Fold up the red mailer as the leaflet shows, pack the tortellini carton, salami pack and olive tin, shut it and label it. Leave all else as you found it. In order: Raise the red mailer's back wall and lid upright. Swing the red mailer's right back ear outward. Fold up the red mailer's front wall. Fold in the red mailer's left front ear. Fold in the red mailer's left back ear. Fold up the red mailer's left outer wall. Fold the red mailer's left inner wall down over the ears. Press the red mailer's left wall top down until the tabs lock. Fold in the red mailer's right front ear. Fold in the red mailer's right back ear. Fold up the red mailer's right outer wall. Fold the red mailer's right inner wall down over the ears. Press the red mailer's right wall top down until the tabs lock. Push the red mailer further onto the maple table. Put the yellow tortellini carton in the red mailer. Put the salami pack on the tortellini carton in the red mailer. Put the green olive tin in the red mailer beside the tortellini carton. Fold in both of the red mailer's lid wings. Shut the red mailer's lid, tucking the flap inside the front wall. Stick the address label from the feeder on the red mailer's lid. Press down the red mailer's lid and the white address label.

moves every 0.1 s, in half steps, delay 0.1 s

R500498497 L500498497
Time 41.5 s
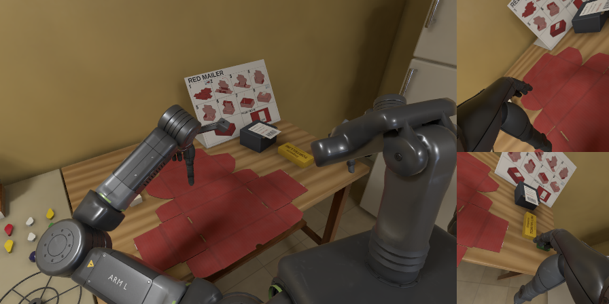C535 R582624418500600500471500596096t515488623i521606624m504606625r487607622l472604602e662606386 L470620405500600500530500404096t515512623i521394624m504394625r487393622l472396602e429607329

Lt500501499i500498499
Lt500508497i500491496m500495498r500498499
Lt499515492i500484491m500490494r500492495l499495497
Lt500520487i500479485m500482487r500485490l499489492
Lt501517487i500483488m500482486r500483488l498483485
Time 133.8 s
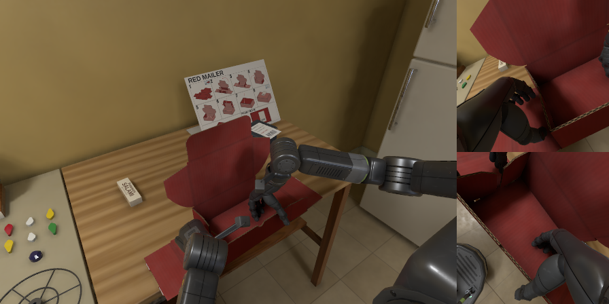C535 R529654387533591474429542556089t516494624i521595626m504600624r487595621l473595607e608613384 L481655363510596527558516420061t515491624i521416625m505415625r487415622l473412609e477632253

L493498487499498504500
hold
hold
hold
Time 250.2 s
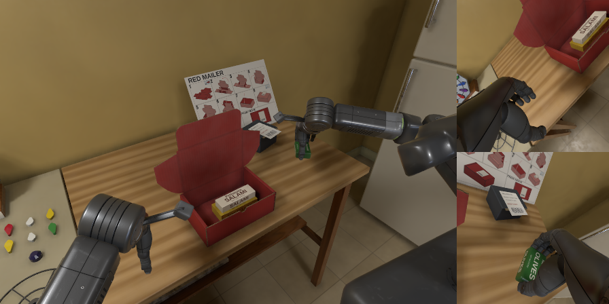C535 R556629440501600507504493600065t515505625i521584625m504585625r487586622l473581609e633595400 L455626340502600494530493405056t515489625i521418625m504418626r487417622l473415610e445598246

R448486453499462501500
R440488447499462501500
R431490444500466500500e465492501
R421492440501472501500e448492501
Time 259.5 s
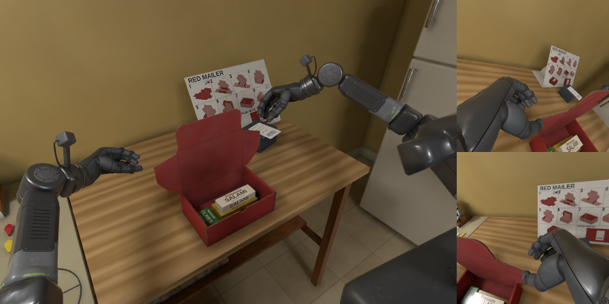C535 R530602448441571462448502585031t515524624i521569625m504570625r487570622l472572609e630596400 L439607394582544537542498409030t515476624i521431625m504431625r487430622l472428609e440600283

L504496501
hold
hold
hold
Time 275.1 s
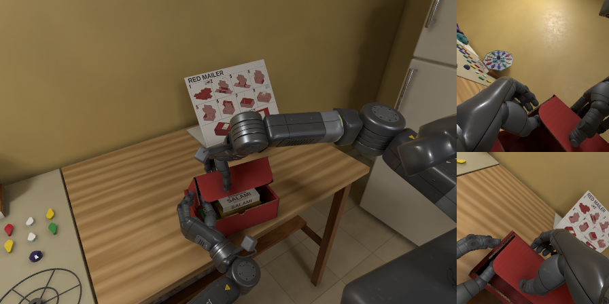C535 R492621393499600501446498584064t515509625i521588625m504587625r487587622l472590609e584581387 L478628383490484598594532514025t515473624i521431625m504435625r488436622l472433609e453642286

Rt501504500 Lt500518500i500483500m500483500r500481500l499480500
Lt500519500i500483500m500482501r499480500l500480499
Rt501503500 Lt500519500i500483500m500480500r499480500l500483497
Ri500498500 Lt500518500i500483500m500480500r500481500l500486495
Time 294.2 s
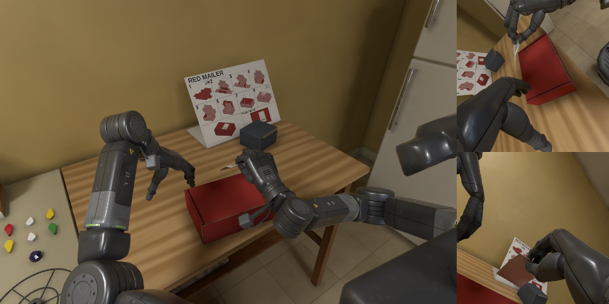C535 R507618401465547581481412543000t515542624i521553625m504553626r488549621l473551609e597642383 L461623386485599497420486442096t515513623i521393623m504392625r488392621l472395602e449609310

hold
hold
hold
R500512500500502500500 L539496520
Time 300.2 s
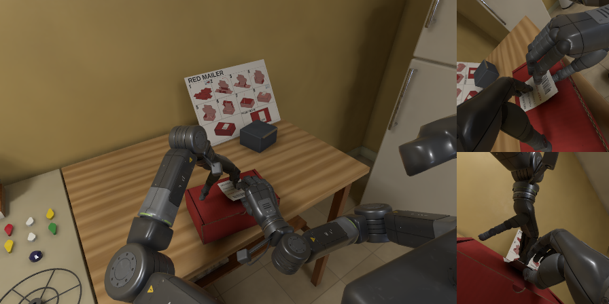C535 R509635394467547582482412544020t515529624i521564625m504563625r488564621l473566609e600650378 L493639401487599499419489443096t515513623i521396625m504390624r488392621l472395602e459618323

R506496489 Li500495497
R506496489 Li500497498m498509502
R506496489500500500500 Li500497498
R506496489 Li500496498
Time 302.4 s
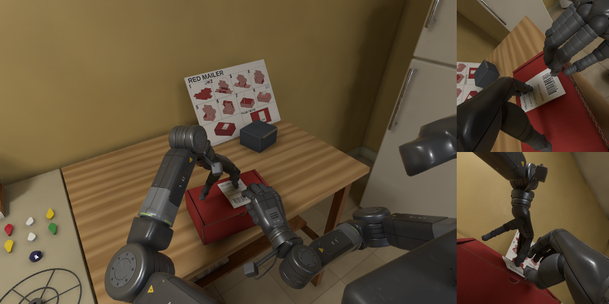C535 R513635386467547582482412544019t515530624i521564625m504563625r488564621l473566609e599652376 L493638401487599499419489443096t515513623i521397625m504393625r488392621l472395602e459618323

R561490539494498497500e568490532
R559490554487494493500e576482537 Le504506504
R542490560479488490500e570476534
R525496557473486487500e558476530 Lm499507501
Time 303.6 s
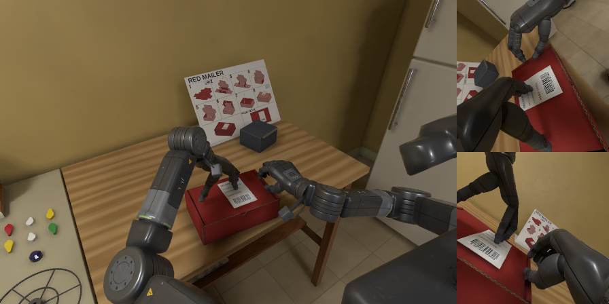C535 R527639409465574557461433563016t515532623i521564625m504563625r488564621l473566609e626644387 L491638397486599499419488442096t515513623i521397625m502391625r488392621l472395602e456619319

L492506455494498503500m502507502
Rt500495502 L516506482i500495498m503507501
Rt500494502 L538506507i500496498m503507501
Rt501493502 L554504520m503503501
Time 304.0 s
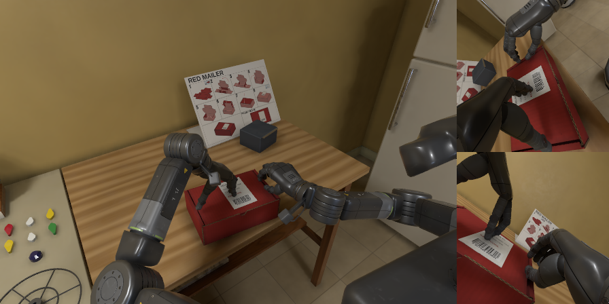C535 R526639408465574557461433563014t514535623i521564625m504563625r488564621l473566609e626644387 L493639393486599498420488441096t515513623i521396625m503401626r488392621l472395602e455620317

Rt501492502 L555504519m502497500
Rt501491502 L548506497m502493500
R500506500t501490503 L536506473m501490500
Rt501489503 L516506459m501490500
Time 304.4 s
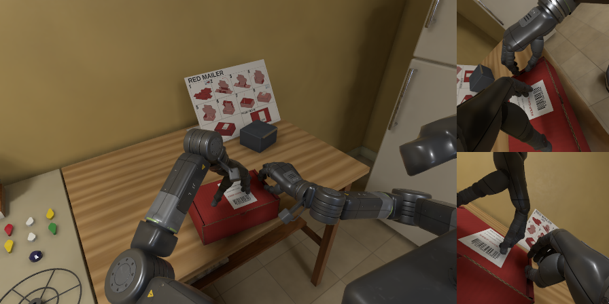C535 R527639408464574557461433563014t515534623i521564625m504563625r488564621l473566609e626644387 L503638393486599498420487441096t515513623i521397625m504399626r488392621l472395602e458621321

L499506456m501491499
Rt501488502 L476506462m502495499
Rt501487502 L458506469
Rt501486502 L448504473m501503501
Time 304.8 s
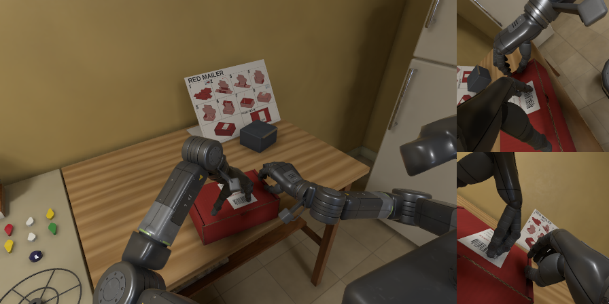C535 R527639409464574557461433563015t515534624i521564625m504563625r488564621l473566609e626644387 L499639386486599498420488442096t515513623i521397625m506385623r488392621l472395602e454622314

R500504500 L448498476m500506502
R501480501t500485502 L459474484m499507502
R508452506499500499500e494470517 L470446493499496501500m499507502
R527434521497498497500e514456526 L462436501504486496500m499503500
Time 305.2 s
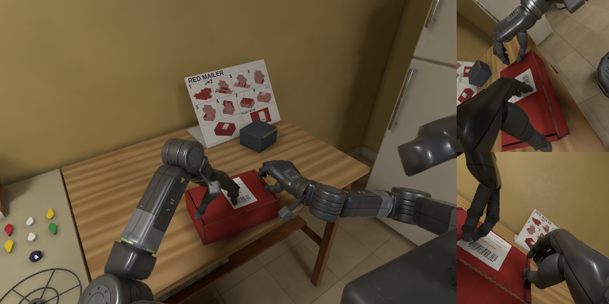C535 R527634409465575556460434564027t516521626i521564625m504563625r488564621l473566609e625642389 L490634383486599497420487441096t515513623i521397625m505392625r488392621l472395602e451619310

R545436540493498496500t500505499e539452523 L445446504507476493500m499501500
R556444551492498494500t500510499e555454519 L435460508510470490500
R560450556492496494500e561454513 L435470511510470490500m499499500
R560454558492496494500e562458509 L433478509509470489500
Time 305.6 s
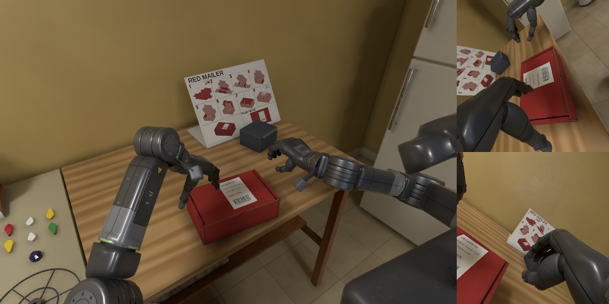C535 R538623419467579551456439566021t515528625i521564625m504563625r488564621l473566609e636632393 L477625385493600501433496426096t515513623i521397625m504393625r488392621l472395602e447616304

R558456556492498494500e557458506 L432476511510470487500
R538472533 L433476509511470489500
L435478508510470490500
L433476509510470490500
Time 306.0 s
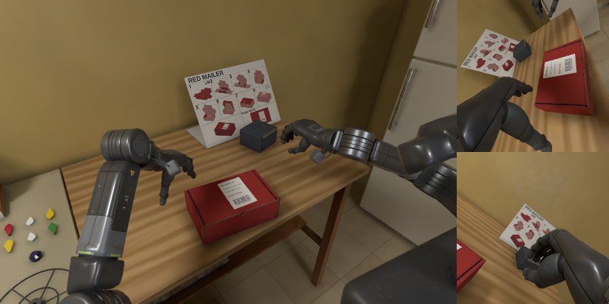C535 R546617427468582548454443568019t515529625i521564625m504563625r488564621l473566609e644626394 L463620388501600508452508413096t515513623i521397625m504393625r488392621l472395602e445615299

L439478509510472490500
R501500499499500501500 L463486505507482493500
L489494500
R503498500
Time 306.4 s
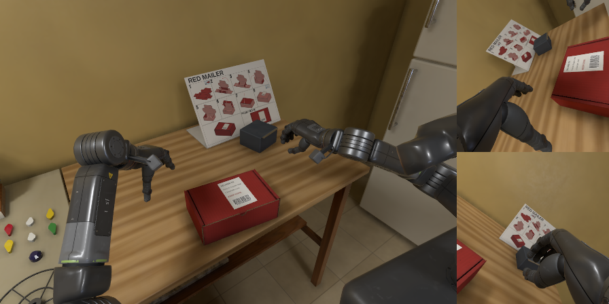C535 R545617427468582547454443568019t515529625i521564625m504563625r488564621l473566609e644626394 L454618389505599513464514408096t515513623i521397625m504393625r488392621l472395602e444614297

hold
hold
hold
R486508483504500501500 L534504517496512507500
R472518466506502503500 L566510536494526514500
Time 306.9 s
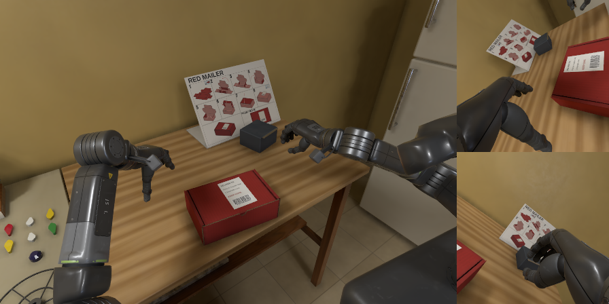C535 R544617426468582548455442568019t515529625i521564625m504563625r488564621l473566609e642627394 L456618390504599512461512409096t515513623i521397625m504393625r488392621l472395602e445614299

R465524459506502503500 L582512543494532517500
R463522460507502504500 L580512542494530517500
R463522460507502504500 L579510540493530516500
R464522457506502506500e458522494 L580510542493530516500
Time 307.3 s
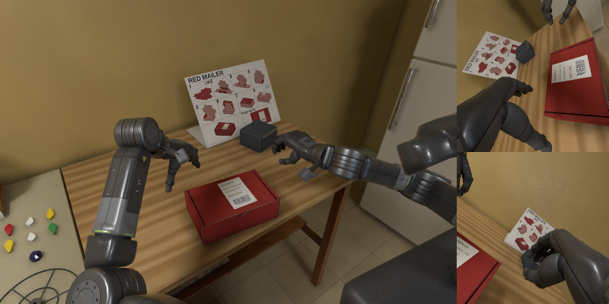C535 R536623418467578552457438566019t515529625i521564625m504563625r488564621l473566609e633633393 L473621400494600507440502420096t515513623i521397625m504393625r488392621l472395602e451613313

R465522459504502504500 L579512540494530517500
R468524462506502503500 L578514542494530517500
R472528469506502503500 L573518537493530516500
R479530476 L568526534494526514500
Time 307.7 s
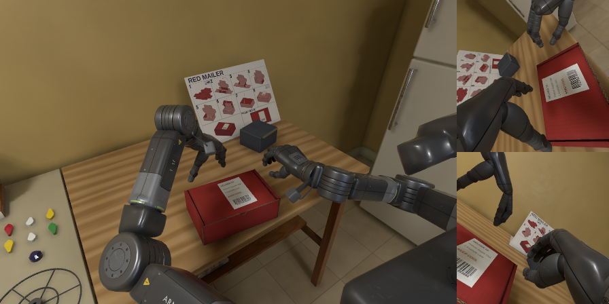C535 R528628410465575556460434564019t515529625i521564625m504563625r488564621l473566609e625638391 L488625408483598504424490435096t515513623i521397625m504393625r488392621l472395602e460610327

R489536486501500501500 L548546523497516508500
R496538493 L527558510500508503500
R499534496 L510550501
R500524497e509506497 L501528499
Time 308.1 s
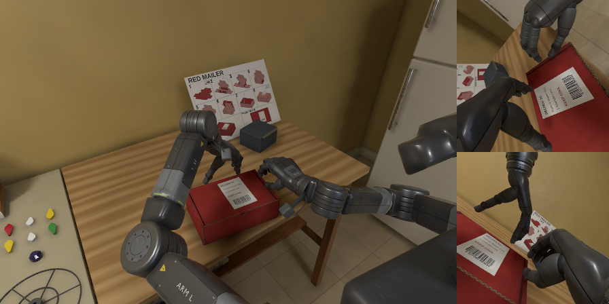C535 R527636408465575556461433563019t515529625i521564625m504563625r488564621l473566609e625643388 L495635412479598504420486442096t515513623i521397625m504393625r488392621l472395602e464614330

R501520499 L501518499
R503516500 L501516499
R503514500 L497508497
L492504494
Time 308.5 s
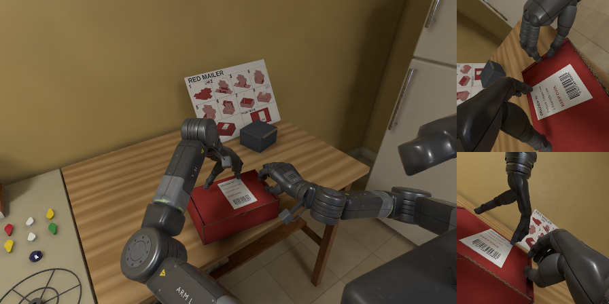C535 R527639408464574557461433563014t516535623i521564625m504563625r488564621l473566609e626644387 L495638412480598505420487442096t515513623i520396625m503392625r488392621l472395602e464616329

Rt499494501 L477504489i501495498m501501500
L463504483
Rt498492502 L455504477i501496498
Rt498490502 L455502477
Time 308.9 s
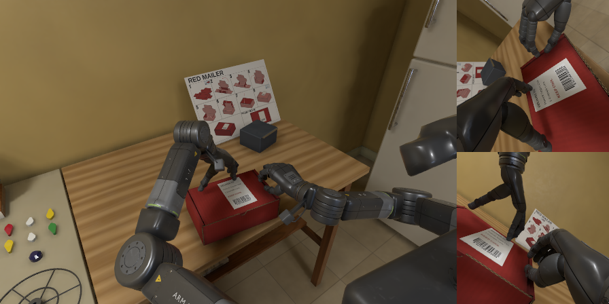C535 R527639408464574556461433563013t516535623i521564625m504563625r488564621l473566609e626644387 L489638409481598506419487442096t515513623i521394624m504390624r488392621l472395602e461616326

Rt498489502 L455502477m500503500
R501502501t498488503 L458498477i500497498m500504501
R501486501t498488503 L469480483i500497498
R501468501t498487503 L480458489i500496498
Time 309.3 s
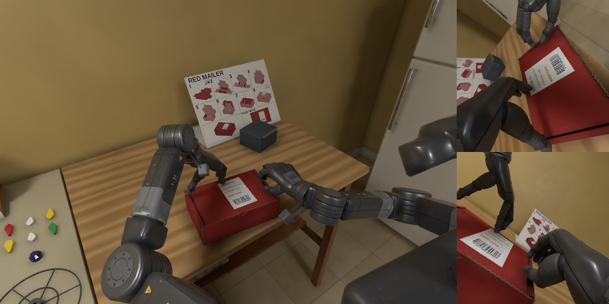C535 R526638408465575556461433563017t515532624i521564625m504563625r488564621l473566609e626643388 L480637405480598505420487442096t515513623i521394624m504394625r488392621l472395602e457616321

R501456499 L490444493i500497499m500499500
R503454497t500501500 L494446491i500498500
R503468497t501506499 L496466493
Rt501507498
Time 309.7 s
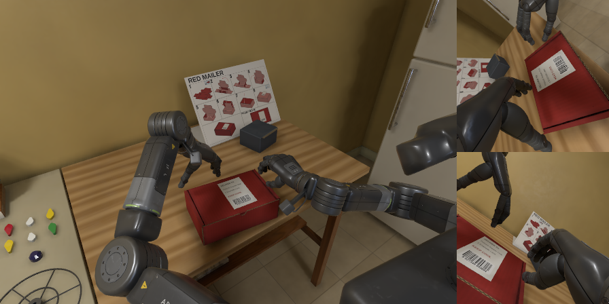C535 R527630408465575556460434563023t514526626i521564625m504563625r488564621l473566609e623640390 L478628404480598505420486442096t515513623i521393624m504393625r488392621l472395602e456611322

L501498499
Lm500499500
Rt500501500
hold
R503498497
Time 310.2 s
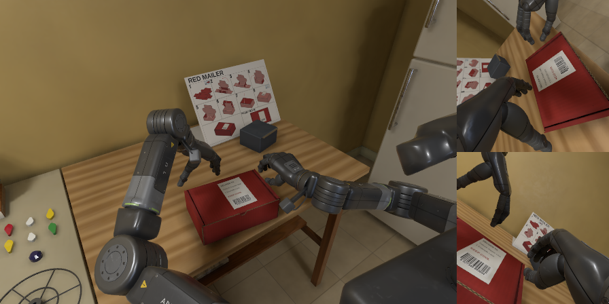C535 R527630408465575556460434563018t515530624i521564625m504563625r488564621l473566609e623640390 L478628404480598505420486442096t515513623i521393623m504392625r488392621l472395602e456610322

hold
R504498499 L503498500
hold
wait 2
R504468499t500493500i500506500m500507500r500507500l500507500e494478511 L483490486503488494500
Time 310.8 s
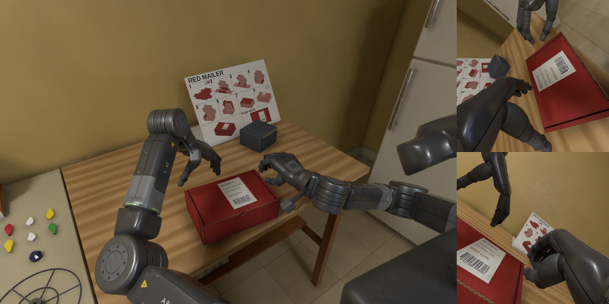C535 R527630408465575556460434563018t515530624i521564625m504563625r488564621l473566609e623640390 L478628404480598505420486442096t515513623i521393623m504392625r488392621l472395602e457610322

R510440501t500488500i500512500m500512500r500511500l500511500e491464517 L463482474504474487500
R525434509499500499500t500483500i500516500m500516500r500512501l500513500e510462518 L452478469506468483500
R544454519494498497500t500482500i500517500m500517500r500514501l500517500e535470513 L454478470507470484500
R559466529493498496500t500482500i500517500m500518500r500516501l500515499e555474510 L455478471507470484500
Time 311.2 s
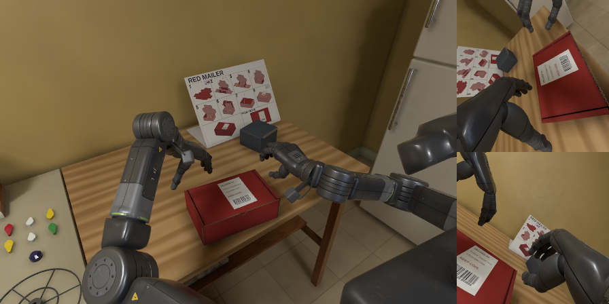C535 R530620410465576555460435564046t515517624i521577625m504577625r488575622l473578610e626633393 L471625399488599505431495428096t515513623i521393623m504392625r488392621l472395602e451612313

R566474533493498496500t500482500i500518500m500518500r500518500l500514497e565478506 L456478473507470484500
R566476533493498496500t500486500i500511501m500514500r500517499l500511496e569478502 L456478473507468484500
R563478530493498496500i500508500e568478498 L458480471507470484500
R565476532493498496500l499505497e569476493 L456480470507470484500
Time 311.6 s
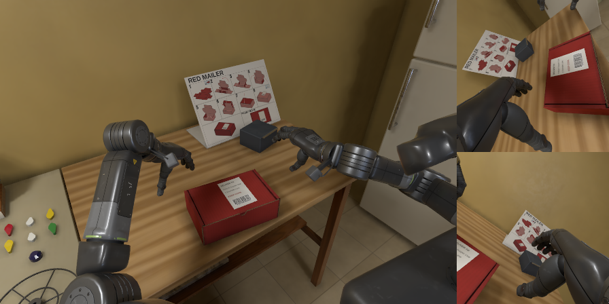C535 R544615416467580551457439567088t515495624i521597626m504598625r487597622l473596606e640628394 L461620394498600509449507414096t515513623i521393623m504392625r488392621l472395602e446613303

R561478530494498497500e564478491 L458482471506472486500
R538486519497498497500 L475486483504482490500
Rl500501500 L492494494
hold
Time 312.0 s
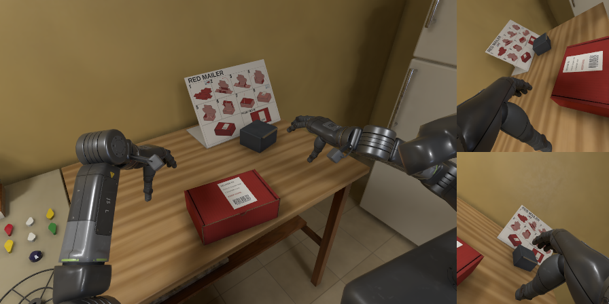C535 R554612421468582547454443568091t515494624i521600625m504600625r487600622l472600604e649625392 L454618389505599513464514408096t515513623i521393623m504392625r488392621l472395602e444614296

L501498499
hold
hold
hold
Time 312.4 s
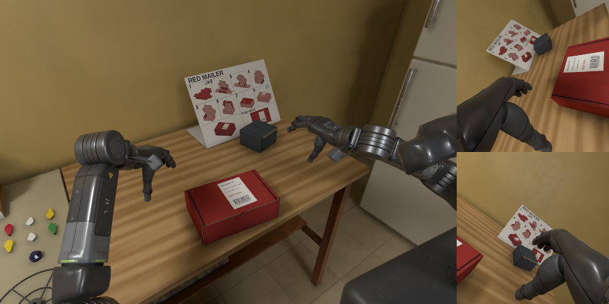C535 R553612421468582547454443568091t515494624i521600625m504600625r487600622l472600605e649625392 L454618389505599513464514408096t515513623i521393623m504392625r488392621l472395602e444613296

R503498500
R503498500
hold
hold
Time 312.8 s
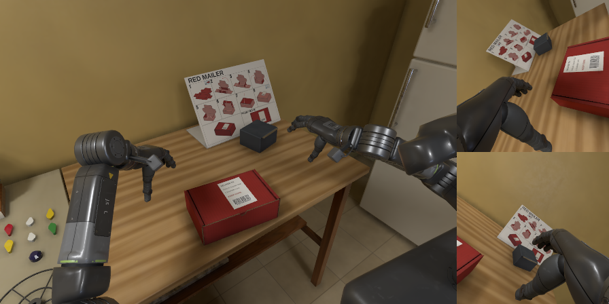C535 R553612421468582547454443568091t515494624i521600625m504600625r487600622l472600605e649625392 L454618389505599513464514408096t515513623i521393623m504392625r488392621l472395602e444613296

hold
hold
hold
hold
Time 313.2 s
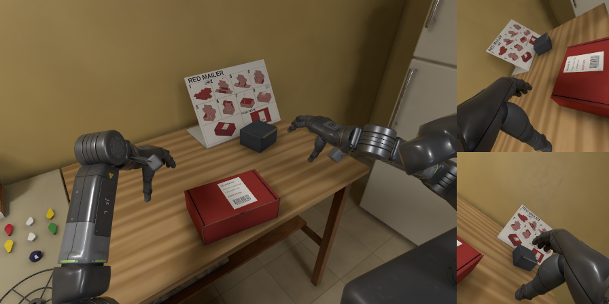C535 R553612421468582547454443568091t515494624i521600625m504600625r487600622l472600605e649625392 L454618389505599513464514408096t515513623i521393623m504392625r488392621l472395602e444613296

done
